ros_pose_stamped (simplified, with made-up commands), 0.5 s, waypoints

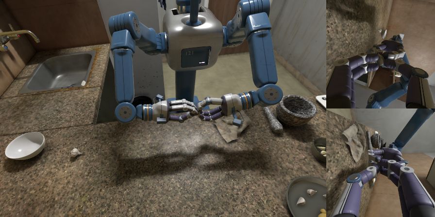R 597 -102 158, 0 99 -14, 0 14 99, 0, tips 0 -6 145, 12 6 146, -12 5 146. L 597 -86 155, -4 -97 -23, 15 -24 96, 10, tips 0 15 129, 12 -12 130, -12 -11 131. Camera 993 -210 618, -68 0 -73, 8 99 -7
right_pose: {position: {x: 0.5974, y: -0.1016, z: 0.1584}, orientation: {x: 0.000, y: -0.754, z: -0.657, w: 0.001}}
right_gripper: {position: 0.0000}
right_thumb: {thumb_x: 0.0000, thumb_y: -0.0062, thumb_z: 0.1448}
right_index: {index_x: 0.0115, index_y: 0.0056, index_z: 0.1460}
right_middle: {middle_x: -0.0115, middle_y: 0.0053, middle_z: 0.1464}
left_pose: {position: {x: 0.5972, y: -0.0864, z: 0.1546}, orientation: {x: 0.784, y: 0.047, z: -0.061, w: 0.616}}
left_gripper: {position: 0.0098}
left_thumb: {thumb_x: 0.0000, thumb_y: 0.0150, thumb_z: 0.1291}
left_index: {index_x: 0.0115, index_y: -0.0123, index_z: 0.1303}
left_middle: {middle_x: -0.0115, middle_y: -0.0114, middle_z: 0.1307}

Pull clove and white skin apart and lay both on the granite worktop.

right_pose: {position: {x: 0.5974, y: -0.1013, z: 0.1579}, orientation: {x: 0.001, y: -0.750, z: -0.661, w: 0.001}}
right_thumb: {thumb_x: 0.0000, thumb_y: -0.0026, thumb_z: 0.1433}
right_index: {index_x: 0.0115, index_y: 0.0007, index_z: 0.1440}
right_middle: {middle_x: -0.0115, middle_y: 0.0023, middle_z: 0.1451}
left_pose: {position: {x: 0.5975, y: -0.0865, z: 0.1548}, orientation: {x: 0.784, y: 0.047, z: -0.061, w: 0.616}}
left_gripper: {position: 0.0000}
left_thumb: {thumb_x: 0.0000, thumb_y: 0.0120, thumb_z: 0.1272}
left_index: {index_x: 0.0115, index_y: -0.0094, index_z: 0.1293}
left_middle: {middle_x: -0.0115, middle_y: -0.0085, middle_z: 0.1287}
